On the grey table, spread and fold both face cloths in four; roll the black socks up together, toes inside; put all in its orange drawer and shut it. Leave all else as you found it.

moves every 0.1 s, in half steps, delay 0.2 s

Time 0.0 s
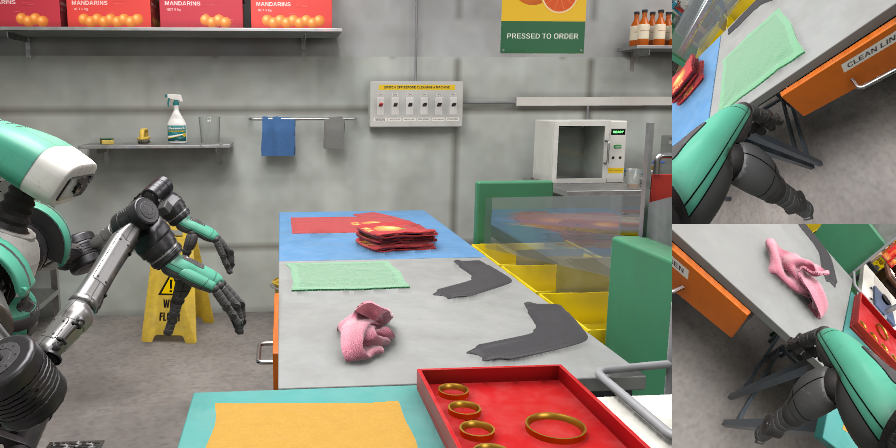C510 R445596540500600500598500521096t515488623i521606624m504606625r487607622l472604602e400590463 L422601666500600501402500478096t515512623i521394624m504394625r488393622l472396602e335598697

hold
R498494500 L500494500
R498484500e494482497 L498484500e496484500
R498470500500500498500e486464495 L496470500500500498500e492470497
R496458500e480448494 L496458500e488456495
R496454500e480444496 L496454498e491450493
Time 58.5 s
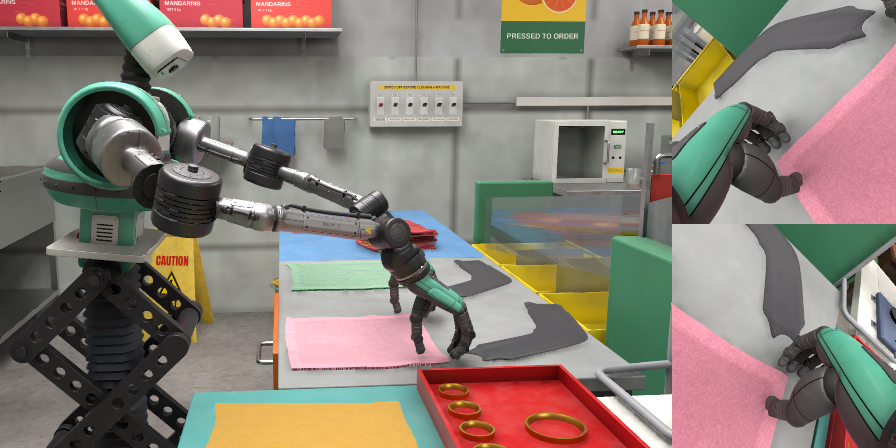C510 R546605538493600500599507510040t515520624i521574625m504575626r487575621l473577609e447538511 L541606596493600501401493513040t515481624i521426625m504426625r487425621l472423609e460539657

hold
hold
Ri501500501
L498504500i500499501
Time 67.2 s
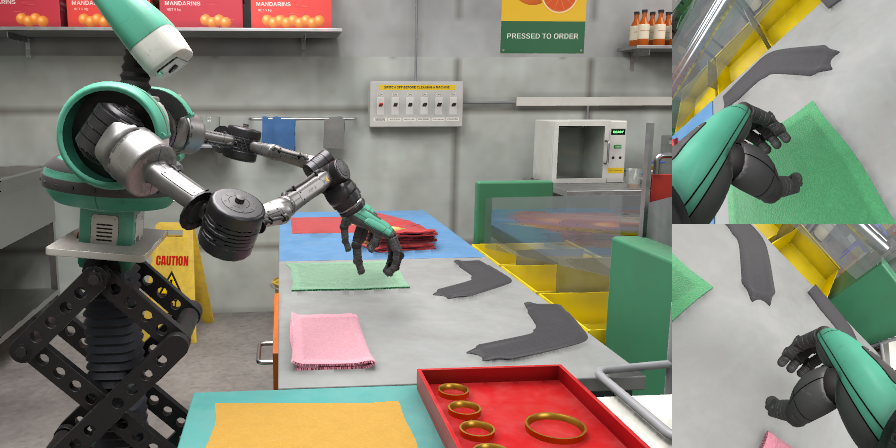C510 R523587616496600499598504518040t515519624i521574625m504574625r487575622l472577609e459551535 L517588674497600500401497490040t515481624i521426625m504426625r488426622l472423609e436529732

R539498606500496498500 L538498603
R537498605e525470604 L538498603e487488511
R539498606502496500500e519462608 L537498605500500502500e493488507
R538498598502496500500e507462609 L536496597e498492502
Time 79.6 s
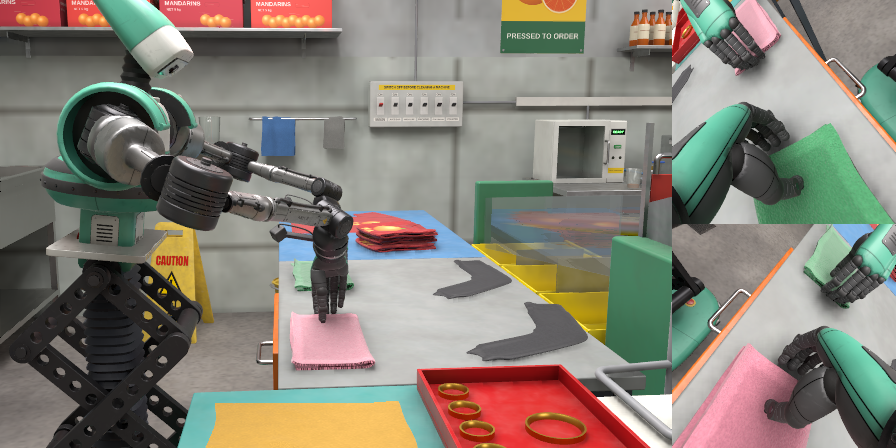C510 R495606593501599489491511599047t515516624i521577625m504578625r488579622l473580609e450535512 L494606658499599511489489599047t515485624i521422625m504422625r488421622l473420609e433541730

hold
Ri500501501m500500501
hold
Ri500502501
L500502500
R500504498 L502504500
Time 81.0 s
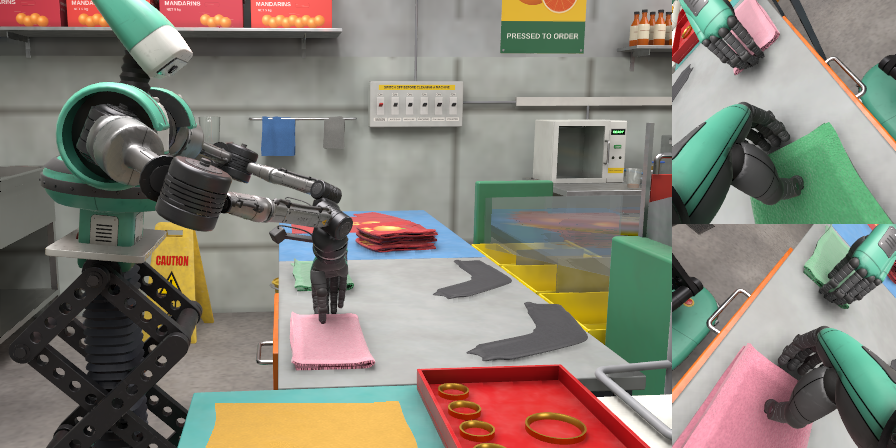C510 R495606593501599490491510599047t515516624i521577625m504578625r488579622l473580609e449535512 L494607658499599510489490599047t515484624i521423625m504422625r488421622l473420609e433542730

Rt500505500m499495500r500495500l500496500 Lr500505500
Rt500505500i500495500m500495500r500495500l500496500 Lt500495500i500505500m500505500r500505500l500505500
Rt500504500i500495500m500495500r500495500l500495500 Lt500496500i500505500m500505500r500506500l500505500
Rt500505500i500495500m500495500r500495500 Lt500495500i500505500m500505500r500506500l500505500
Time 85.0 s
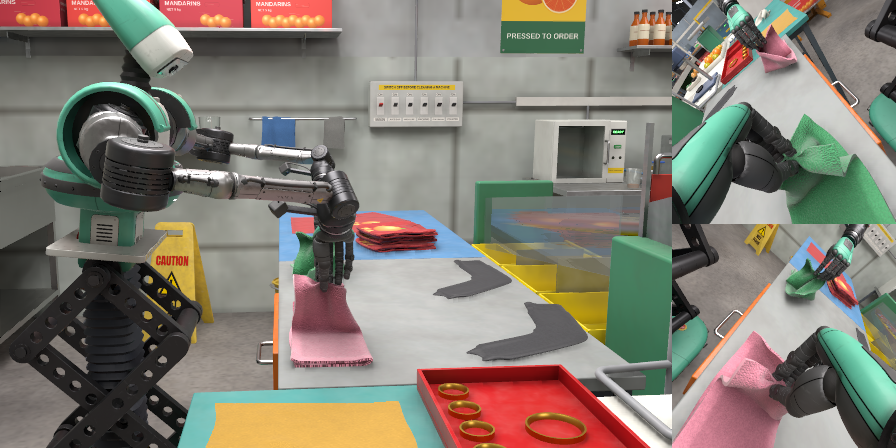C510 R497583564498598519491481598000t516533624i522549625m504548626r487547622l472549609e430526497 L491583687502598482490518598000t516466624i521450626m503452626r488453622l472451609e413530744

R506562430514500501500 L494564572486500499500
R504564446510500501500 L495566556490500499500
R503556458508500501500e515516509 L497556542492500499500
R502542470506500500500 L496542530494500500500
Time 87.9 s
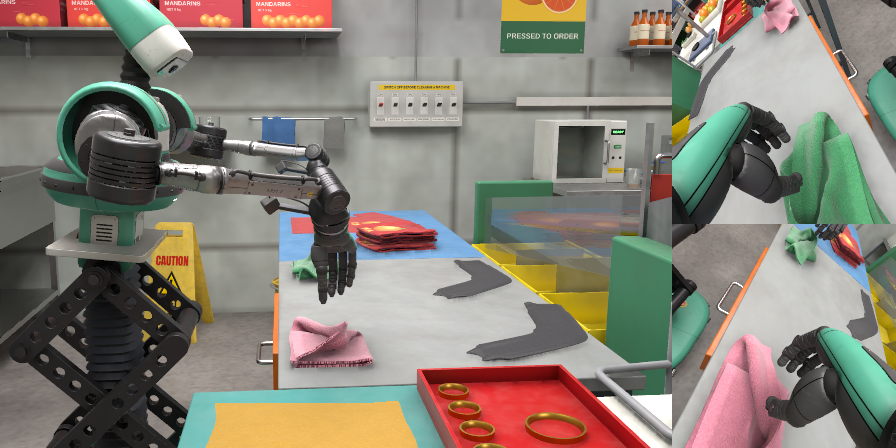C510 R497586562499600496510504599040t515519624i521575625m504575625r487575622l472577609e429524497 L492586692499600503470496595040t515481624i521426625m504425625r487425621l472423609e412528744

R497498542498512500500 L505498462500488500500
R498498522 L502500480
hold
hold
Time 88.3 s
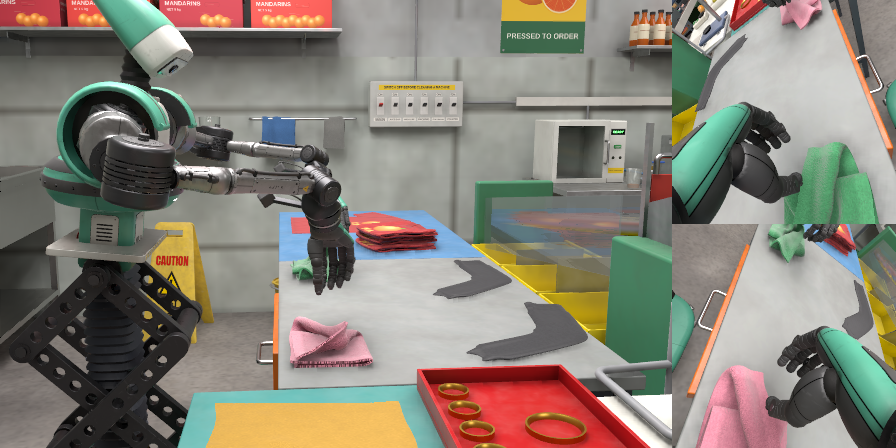C510 R496586576498600495522506597040t515519624i521575625m504575625r487575622l472577609e433526499 L494586679498600505458495591040t515481624i521426625m504425625r487425621l472423609e416530743

hold
hold
R500504502500514500500t500502500i500498500m500497500r500497500l500497500e494492496 L500504500500486500500t500497500i500502500m500503500r500503500l500504500
R502510502500530500500t500504500i500496500m500496500r500496500l500496500 L502508498502472502500t500496500i500501500m500502500r500504500
R500514502498542500500 L500512496502460502500t501484497i500507499m500505499
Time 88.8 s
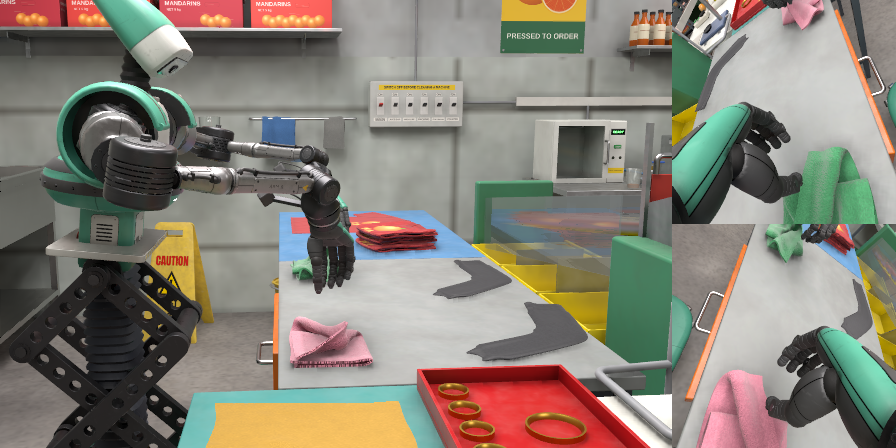C510 R496586576498600495523505597040t515519624i521575625m504575625r487575622l472577609e433525498 L494586679498600504457495590040t515481624i521426625m504425625r487425621l472423609e416530743

R500516500498552500500t500508499i500497500m500498499 L502514496502452502500t500498500i500503500m500502500
R502516502498556500500t500501500i500499500m500499500 L502516496502448502500t501490498i500506499m500504499
R502516502498556500500t500506499i500497500m500498500 L502516496502446500500t499506501i500499500m500500501
R502518502498558500500t500497501i500500501m500500501 L502518496502446500500i500499501
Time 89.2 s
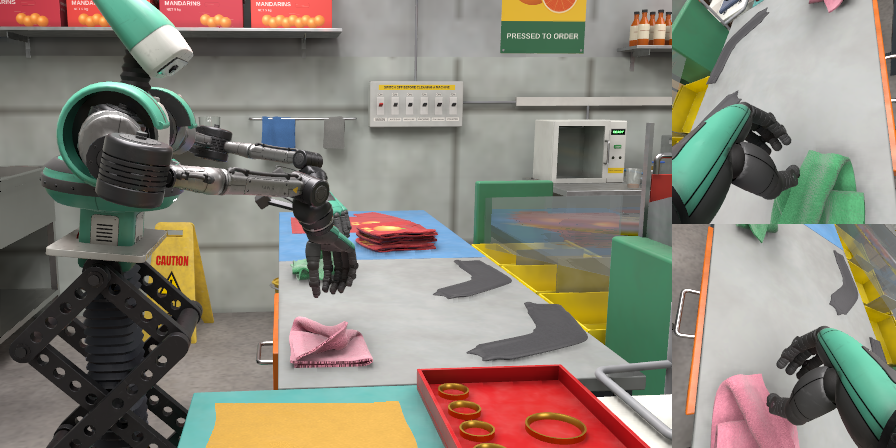C510 R496588577496600495549506587032t515524624i521571625m504571625r487571622l472574609e431525497 L494588679495600505435493576026t516471623i521431625m504429625r487429621l472427609e414530743

R502518502498558500500 L502518496502448502500m500499500
R504514502498550500500i500501500 L502514496500452502500t500503501
R504510502498542500500 L502512496500460502500
R502508502498532500500 L502510498502470500500
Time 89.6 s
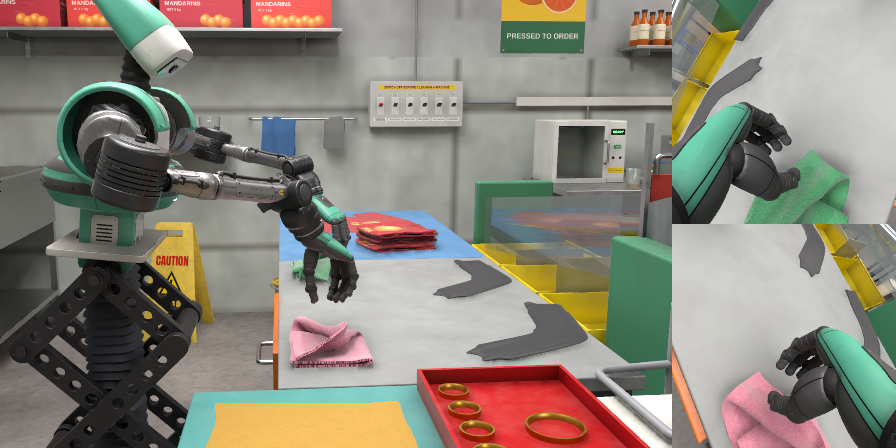C510 R496593577493600496582508557031t515524624i521570626m504570626r487571622l472573609e431527498 L495592678492600503410492542031t515476624i521430626m504430625r487429621l472427609e414532743

R500506502500524500500 L500506498502478500500
R500504500 L500502498500488500500
R500500500500504500500
L500500500
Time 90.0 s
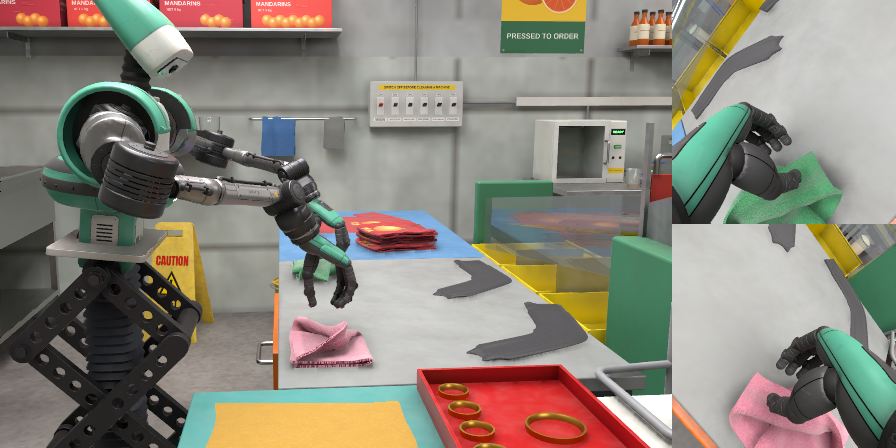C510 R497594578492600497592508538032t515523625i521570625m504570626r487571622l472573609e433528499 L495594677491600502403491523032t515477625i521430626m504430625r487429621l472427609e416534742

hold
hold
hold
R500518498 L498516500
R498548498 L498548500
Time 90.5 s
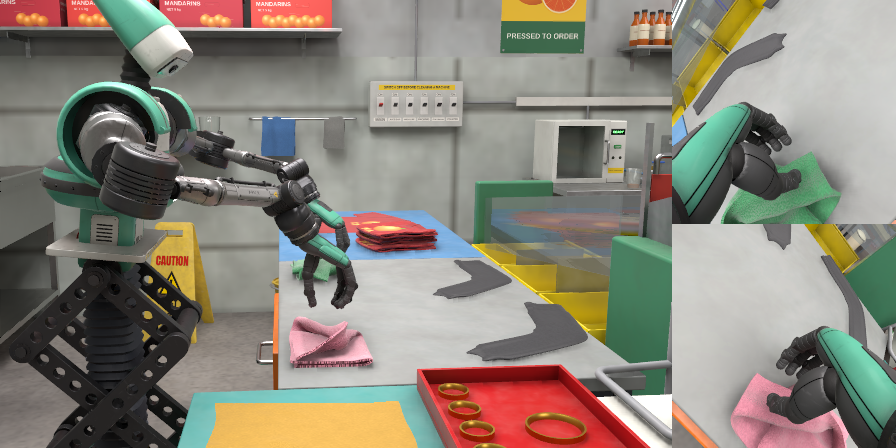C510 R497594578492600497592508537032t515523625i521570625m504570626r487571622l472573609e433528499 L495594677492600502403491522032t515477625i521430626m504430625r487429621l472427609e416534742

R498562498 L498562500
R500552500 L500554500
R500534500 L500534500
R498518498 L498516500
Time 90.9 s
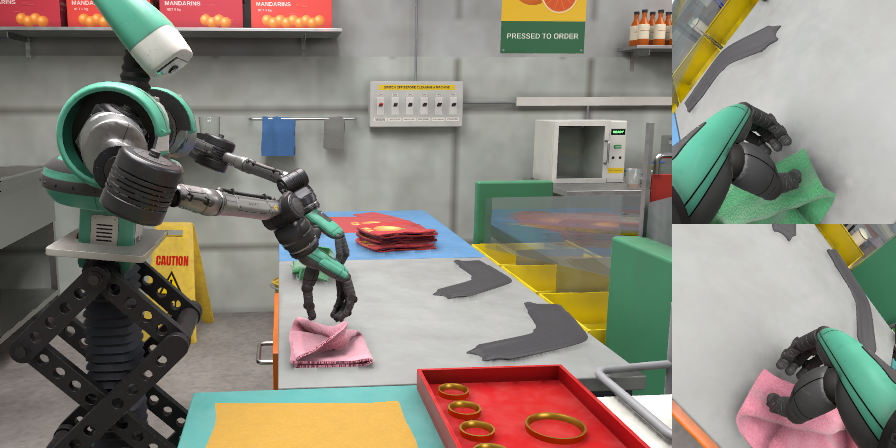C510 R497604577492600497592509537032t515523625i521570625m504570626r487571622l472573609e434532500 L495603677491600502403491522032t515477625i521430626m504430625r487429621l472427609e416537741

R498506500 L498504500
hold
hold
hold
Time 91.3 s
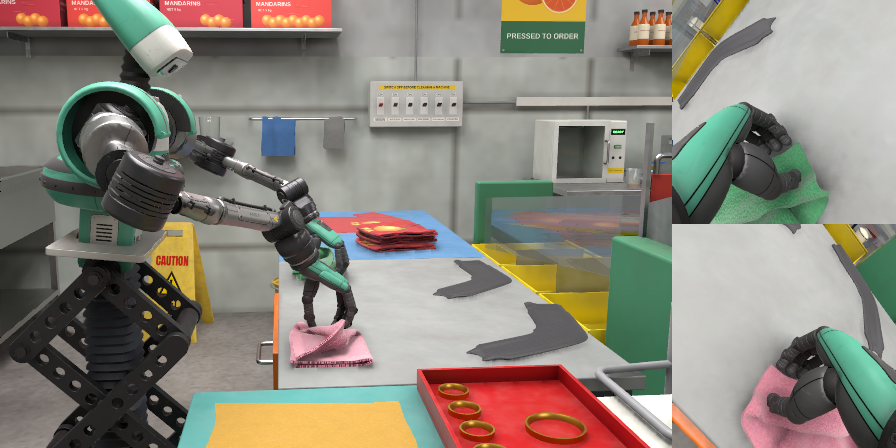C510 R497606577492600497592508537032t515523624i521570625m504570626r487571622l472573609e434533500 L494607677492600502403491523032t515476624i521430626m504430625r487429621l472427609e416538741

Rm499501500 L500504500
R498504498
R498502498i500501500m499501499
hold
R500502500
Rm501500500 L500502500
hold
Lt501501500
Rt500503500i500498500m500498500r500497500l500497500 Lt501497500i500504500m500502501r500502500l500503500
Rt500505500i500496500m500496500r500495500l500494500 Lt500495500i500506500m500504500r500505500l500505500
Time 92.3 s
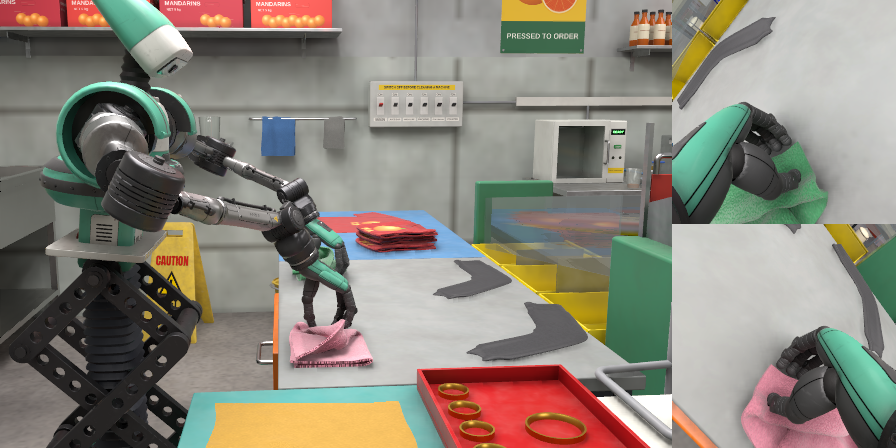C510 R497606577492600497592509537032t515524624i521571625m504571625r487571622l472573609e434533500 L495607677491600502403491523032t515477624i521430626m504430625r487429621l472427609e416538741

R500504500r500495500 Li500506500m500505500l500505500
Rt500505500i500496500m500496500r500495500l501495500 Lt500494500i500507500m500506500r500505500l500505500
Rt501506499i500496500m500496500r500495500l501495500 Lt500494500i500506500m500505500r500505500l500505500
Ri500496500m500496500r500495500l500495500 L502506500t501494500i500507500m500505500r500505500l500505500
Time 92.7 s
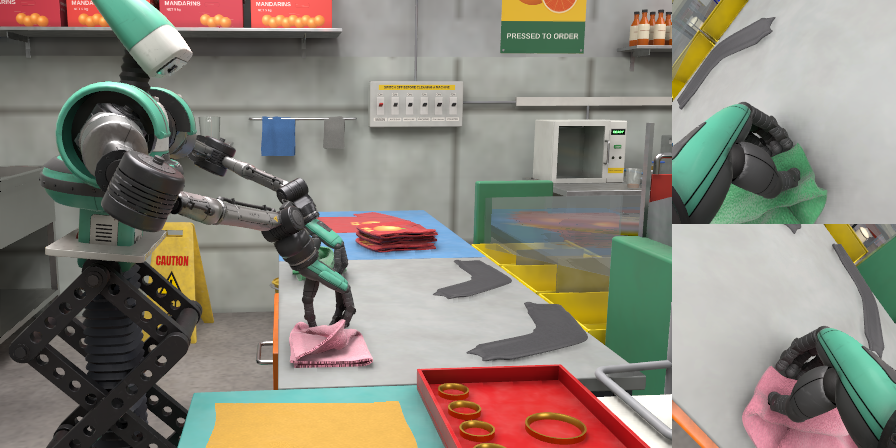C510 R496606577492600497592509537026t514526625i521567625m504567625r487565622l472567609e434533500 L494607677491600502403491523023t514474625i521436626m504435625r487434621l472433609e416538741

Rt501507499i500496500m500496500r500495500l500495500 Lt501493500i500507500m500506500r500505500l500505500
R500506500500500500500i500496500m500496500r500495500l500495500 Lt501497499i500507499m500505500r500505500l501505500
Rt501500500i500496500m500496500r500495500l500495500 Li500507499m500505500r500505500l501505500
Ri500495500m500495500r500495500l500495500 Li500506499m500506500r500505500l500505500
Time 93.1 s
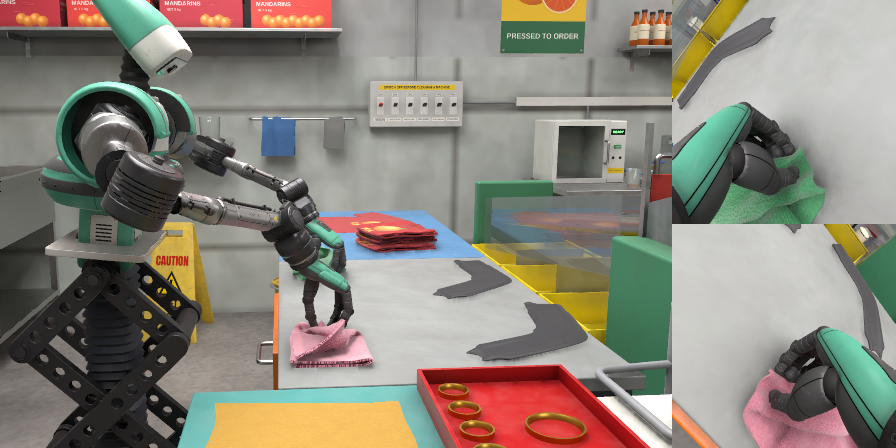C510 R496606577492600497592509537019t515529624i521562625m504563625r487559622l472561609e434533500 L494607677491600502403491522013t514471625i521445626m504441626r487440621l472439609e416538741

R502504500i500495500m500495500r500495500l500495500 Li500505500m500506500r500505500l500505500
Ri500495500m500494500r500494500l500495500 Li500504500m500506500r500505500l500505500
Ri500495500m500494500r500494500l500495500 L500504500i500503499m500506499r500505500l500505500
Rt500501500i500495500m500494500r500494500l500495500 L500504500500500500500t501497500i500501500m500502499r500506500l500506500
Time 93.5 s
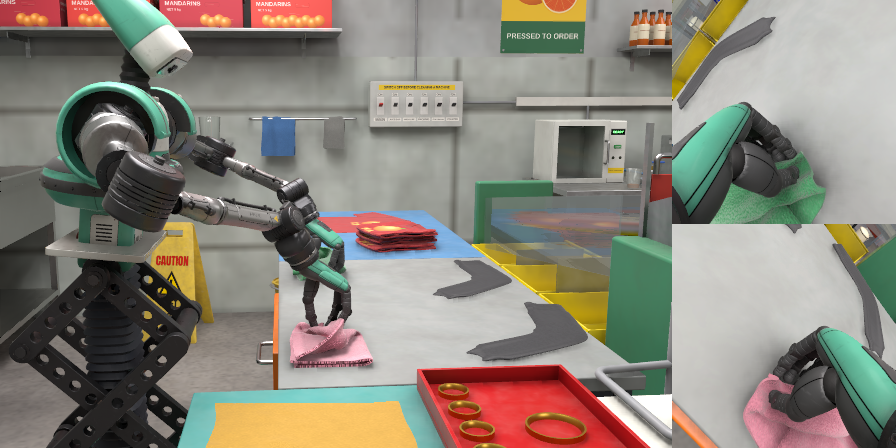C510 R496606577492600497592509537015t515527624i521556625m504558626r487553622l472555609e434533500 L494607677491600502403491523008t514472625i521451625m504448626r487446622l472445609e416538741

R500506498i500495500m500494500l500495500 Lt502482495i499507497m501504497r500505500
Ri500494499m500494499 L500506500t504468488i499513494m501508496
Ri500494498m500494499 Lt506459481i498519490m501511495
R500504498t502517496i499492497m500496498
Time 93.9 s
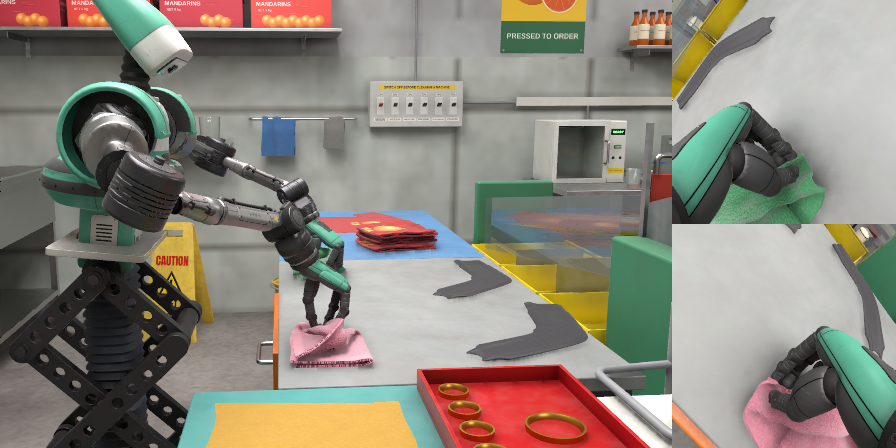C510 R496606577492600497592509537008t515528624i521551626m504551626r487547622l472549609e434533500 L494607677491600502403491523002t515470624i520454624m504451624r487452622l472451609e416538741

Rt503531489i498487494m501493496 Lt505460481
R500506500t505541482i498482491m501491494 Lt505460481i498520489m501511494
Rt505537482i497481490m501490494 Lt505460480m502512494
R500504500t505537482m500489494 Lt505460480
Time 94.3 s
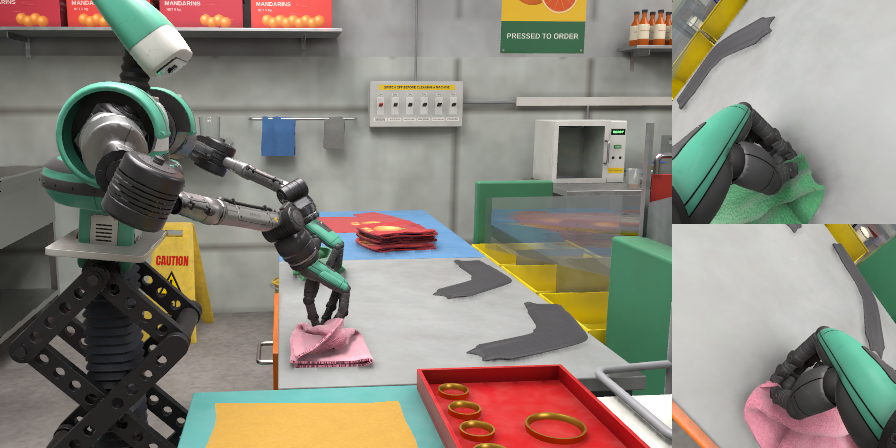C510 R496606577492600497592509537000t515533624i522547624m505549625r487547622l472548609e434533500 L494607677491600502403491523000t515468624i521453624m504452625r487452622l472451609e416538741

Ri497480490m499488494
Rt505537481 Lt505460480
Rt505538481i497479489m499487494
hold
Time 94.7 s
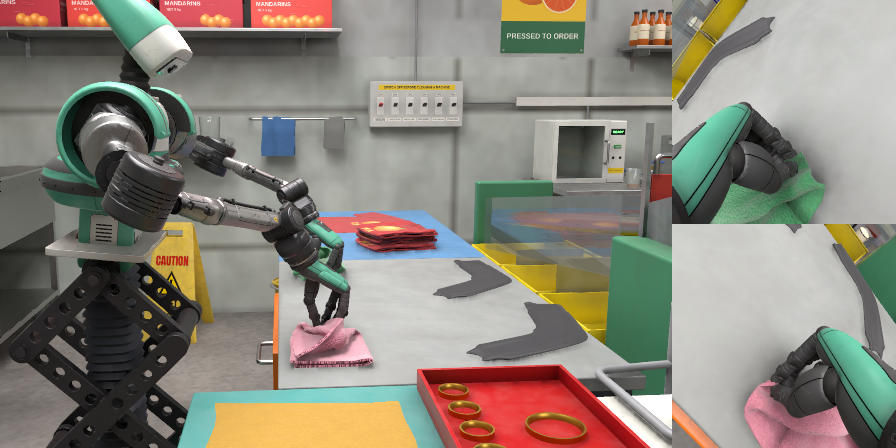C510 R496606577492600497592509537000t515534624i521547624m505548625r487547622l472548609e434533500 L494607677491600502403491523000t515466624i521452625m502454625r487452622l472451609e416538741

Rt505539481
R498494496500494500500t505539480 L498494502500508500500
R495478492502484498500 L494478505498516498500
R491460487502474496500t505539480 L487458509497526494500
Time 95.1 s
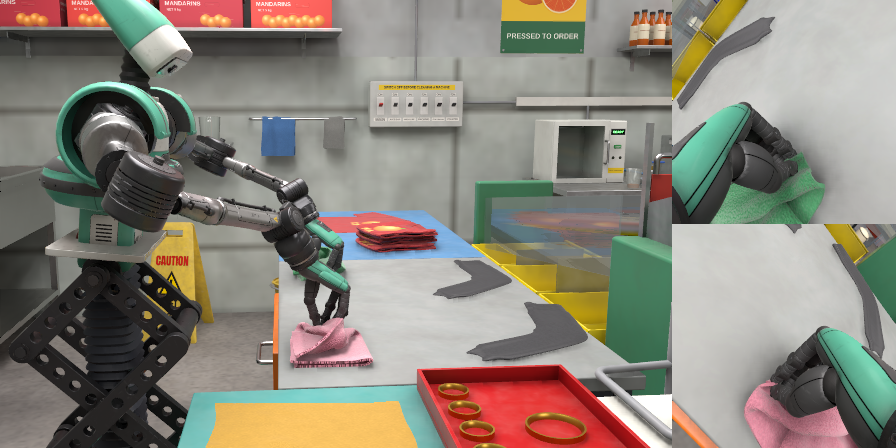C510 R496606577492600497592509538000t515535624i521547625m504546625r487547622l472548609e434533500 L494607677491600502403491523000t515466624i521452625m502453625r487452622l472451609e416538741

R487446485504466494500 L481442510497532492500
R484442481504462494500 L479438512497536492500
R486444477506462495500 L479442516497538494500
R486452475506460495500 L480452520495538494500
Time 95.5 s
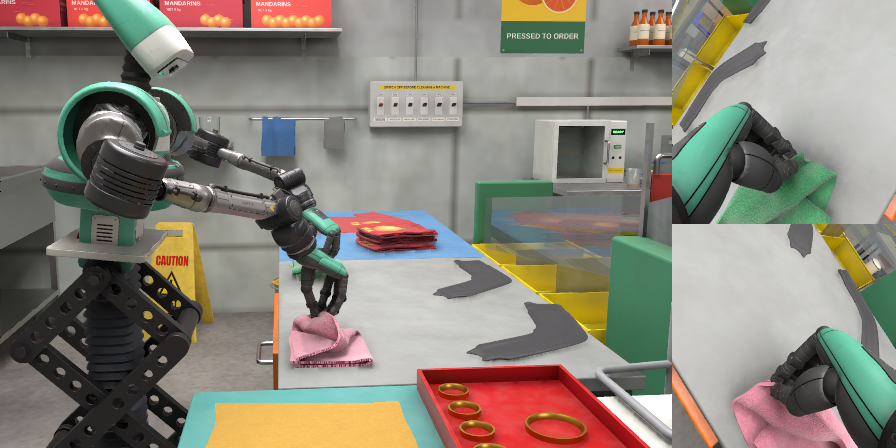C510 R494598575496600497583505556000t515535624i521547625m504545625r487547622l472548609e429528497 L492598679496600502409495542000t516465624i521452625m502453625r487453622l472451609e411533744

R488462473506460497500 L480462522493538493500
R489470469508462497500 L482472525493538493500
R491476469510462497500 L482478527493538493500
R491482467512462495500 L482482529491538493500
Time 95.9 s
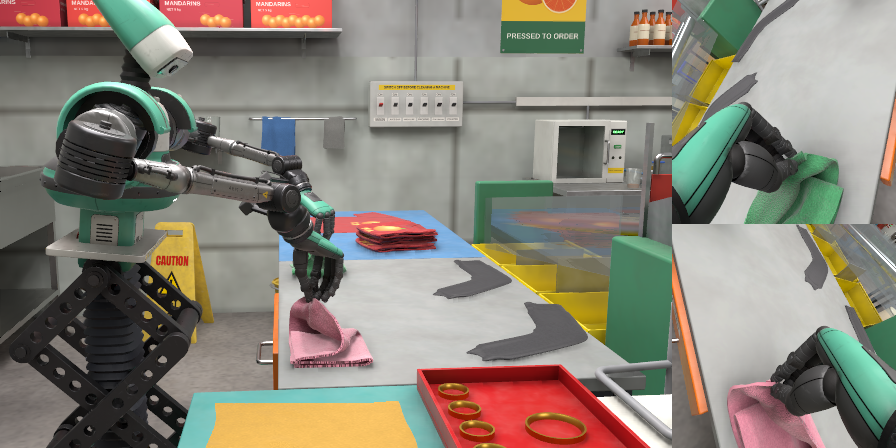C510 R492588569500600501564499577000t515536624i521548625m505541623r487547622l472548609e419521493 L487588683501600498424502565000t516465624i521451625m502454625r487453622l472451609e403524747

R491488465512460495500 L481488531491538493500
R493492463510460495500 L483492531491538493500
R493496465510462497500 L483496531491538493500
R493504463512462497500 L485504535488538495500
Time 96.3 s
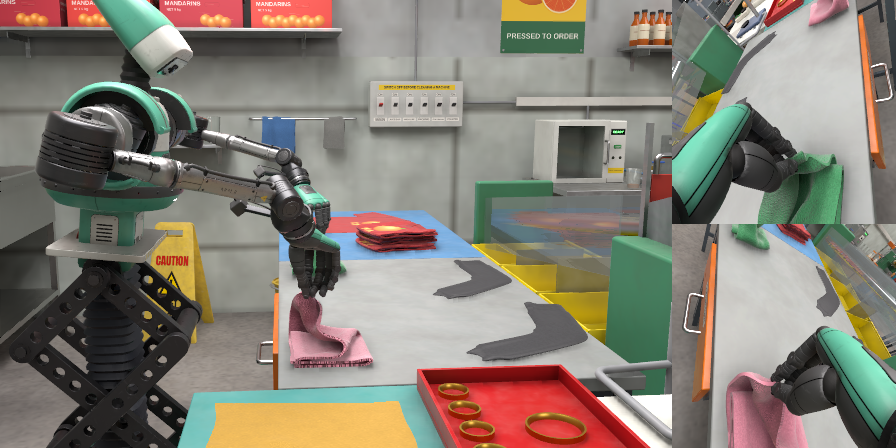C510 R490585561503599510538489592000t515537624i521548625m505540622r487547622l472548609e413517492 L483585690505599491447511584000t516464624i521451625m502454625r487453622l472451609e396520748

R493512459514462497500 L485514539486538495500
R496528452516462497500 L484530545484536495500
R497548444518464498500 L484548553482534495500
R497556446518468500500 L488556551482530495500
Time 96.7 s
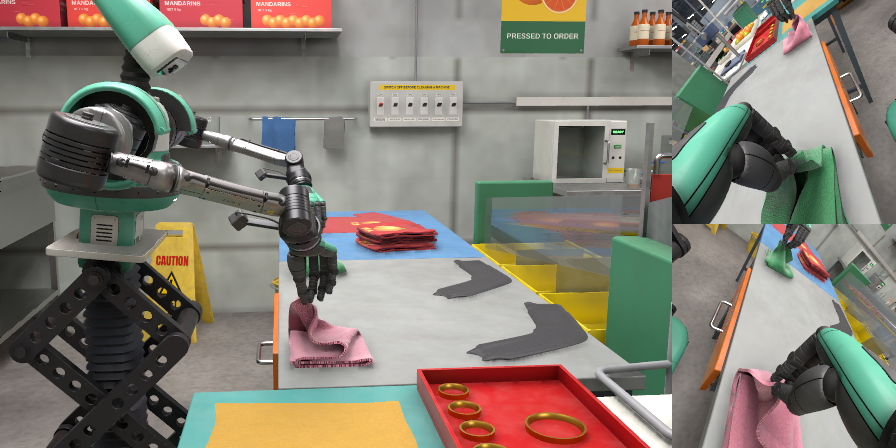C510 R489586554502598519515481597000t515537624i521548625m505540622r487547622l472548609e414518492 L480586696506598482469519593000t516464624i521451625m502454625r487453622l472451609e396520748

R498554454516474501500 L490554545484528497500
R501544464512480501500 L493544536488522497500
R500534472508484501500 L496532526492516497500
R499518484504490498500 L497520514
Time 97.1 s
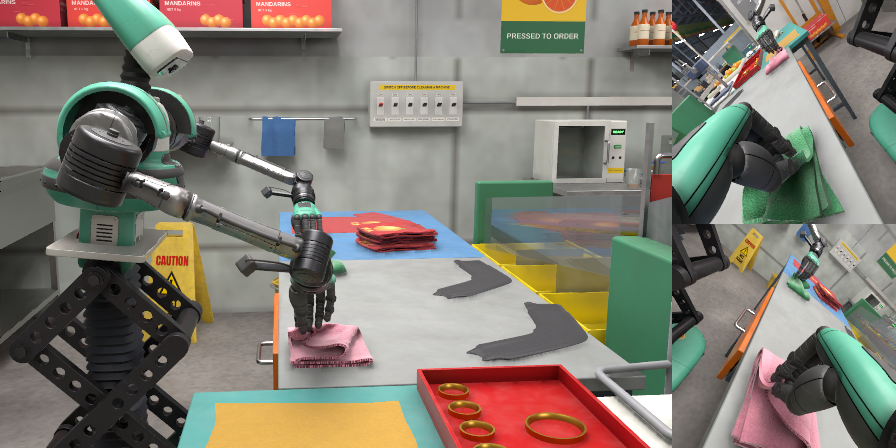C510 R488597544498595531494469595000t515537624i521548625m505540622r487547622l472548609e420523494 L478597706503595468490532594000t517464624i521450625m502454625r487453622l472451609e401526747

R499508494 L498508506500504500500
hold
hold
hold
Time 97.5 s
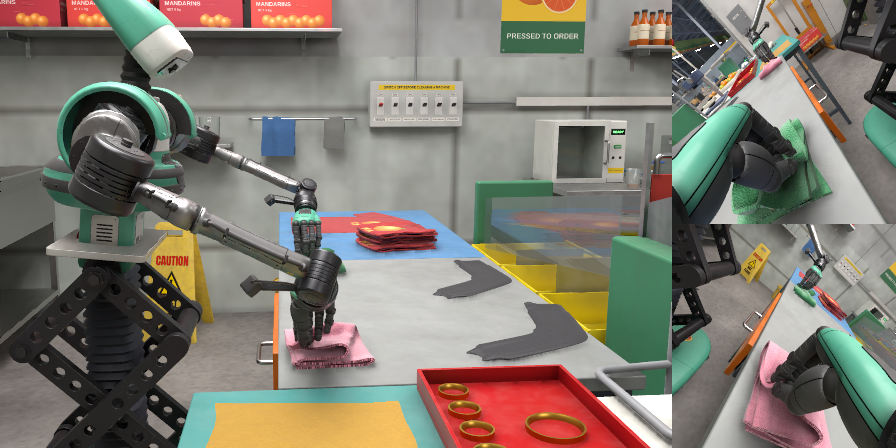C510 R488600541496594534488466593000t515537624i521548625m505540622r487547622l472548609e424526495 L477601709502594466495534594000t517464624i521450626m502454625r487453622l472451609e404530746

R500498498t504530485i498484492m500501499r500504500l499504501 Lt503469485i498518491m502505496r500497501l499497501
R500498496t502509496i500504500m499513502r499514501l498512501 L500498502502500500500t500490496i500499499m501491500r500489501l498486502
R500498496498500500500t501488500i500518501m499525503r499522500l499524501 L500498504504500500500t499510500i500482500m501479501r500479500l499479501
R500498494496500500500t501481501i500521500m499525503r500524501l501524499 L499496508504500500500t498517501i500478500m501474502r499476501l501479499
R501496492494500500500t501477502i499520499m500516501r501514499l503511499 L499496510506500500500t499521502i499479499m502479500r501485499
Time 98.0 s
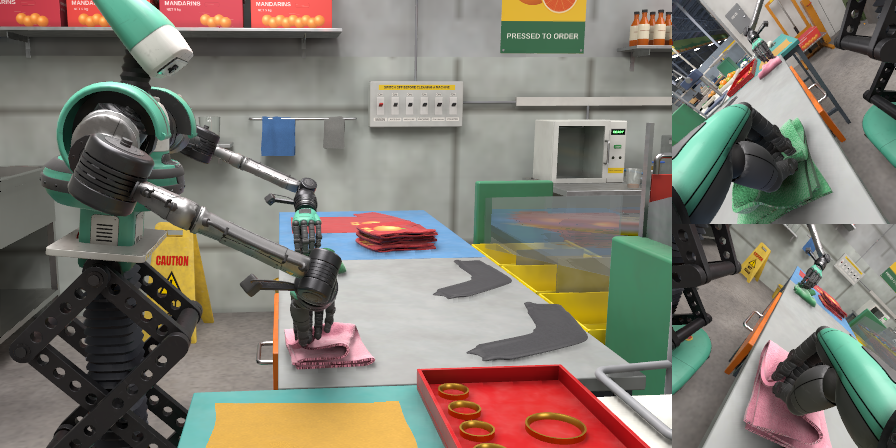C510 R488600540496594533489467594000t514539622i521555626m504552624r487559622l470560611e424526495 L477600709502594467495533594003t516463623i521445626m503445625r487443622l470439611e404529746

R503494486490500499500t500488501i500511499m500512500l502506499 L499494516510500501500t499511501i500489499m501490499r501492499l501492499
R504490480486500499500t500497500 L498490520514500501500t500503500i500497500m500498499
R502482474480500498500t500501500i501500500r500501500 L500480524522500502500i500501500
R504470476472500498500i500499500 L500466520530500502500t500499500m500501500
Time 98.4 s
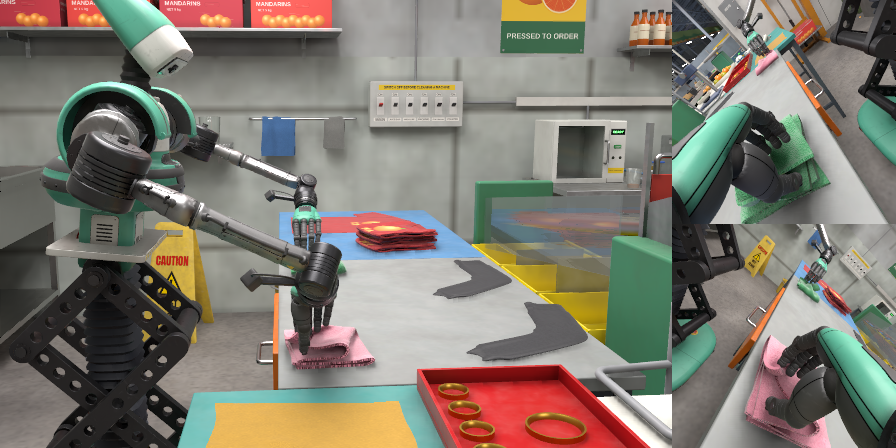C510 R489599538497596528488472595039t515519624i521574625m504570625r488573622l473574610e423525495 L477600712502596472495528596041t515481625i521425625m505425625r488427622l472425609e403528746

R506446499466500497500 L508444497534500503500i500501500m500501500
R512428521466502497500 L520428474534498503500
R530436531476518498500 L541436463522480502500
R548454528490536499500 L559456463508460501500
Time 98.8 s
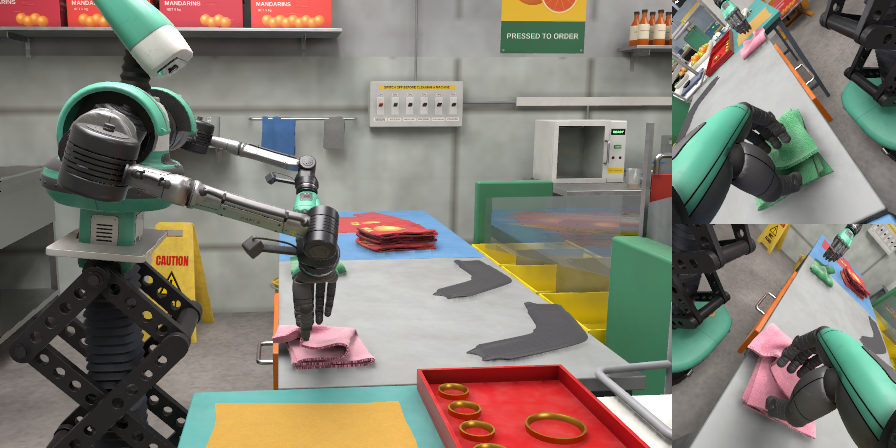C510 R490589536499600505489495599039t515520624i521573625m504574625r487574622l473575609e420521493 L479589713500600496494504600039t515480625i521427625m504427625r488426621l472424609e401523747

R556472523498544500500 L565472467502454500500e524502496
R555480519500540500500 L562480473500460500500e524502496
R545486516500530500500 L548486478500470500500
R531492511500522500500 L533492485500480500500
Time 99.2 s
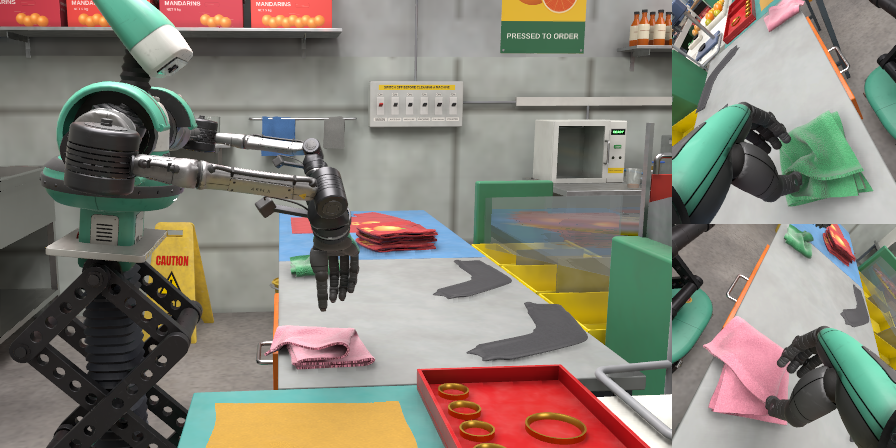C510 R501582541499600500516500599039t515520624i521573625m504574625r487574622l473575609e422520494 L491582707500600501466499594038t515480625i521427625m504427625r488426621l472424609e406524746

R516494505500512498500 L517494491500490500500
L506498499
hold
R500500500500500500500
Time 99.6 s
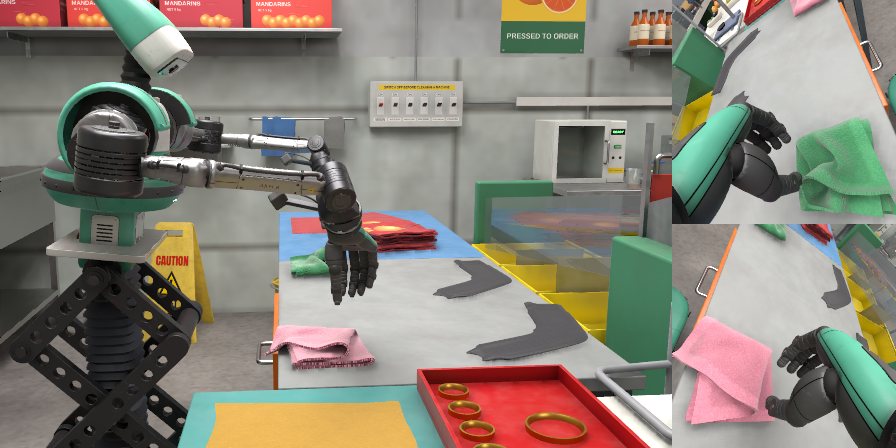C510 R505581542499600500526500597039t515520624i521573625m504574625r487574622l473575609e424521495 L496581704499600500457499590038t515480625i521427625m504427625r488426621l472424609e409524746

hold
R498500502t500502500i500498500m500498500r500497500l500498500 L500500502498502500500t500503500i500497500m500497500r500497500l500497500
R485506507498506500500t500505500i500496500m500496500r500495500l500496500 L497506512488510497500t500508500i500492500m500492500r500492500l500492500
R471514516498512502500r500495500 L494514524478522494500t500511500i500489500m500488500r500489500l501491500
